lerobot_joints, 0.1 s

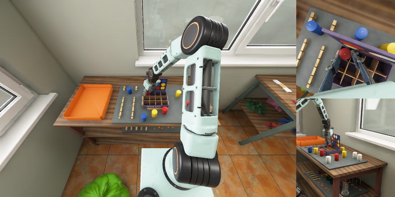R joints 7 43 22 105 -22 18 -8, 575 141 92, 25 18 -95, 59 -81 0, 43. Torso joints 347. Base. Head 0 52. Camera -5 135 737, 62 0 -78, 0 -100 0
{"j1.pos": 6.6, "j2.pos": 43.4, "j3.pos": 22.3, "j4.pos": 105.4, "j5.pos": -21.9, "j6.pos": 18.4, "j7.pos": -8.5, "grip.pos": 31, "t1.pos": 346.8, "forward.pos": 0.0, "left.pos": 0.0, "turn_left.pos": 0.0, "pan.pos": 0.0, "tilt.pos": 51.6}

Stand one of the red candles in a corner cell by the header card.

{"j1.pos": 6.6, "j2.pos": 43.4, "j3.pos": 22.2, "j4.pos": 105.5, "j5.pos": -21.9, "j6.pos": 18.3, "j7.pos": -8.5, "grip.pos": 38, "t1.pos": 346.6, "forward.pos": 0.0, "left.pos": 0.0, "turn_left.pos": 0.0, "pan.pos": 0.0, "tilt.pos": 51.6}
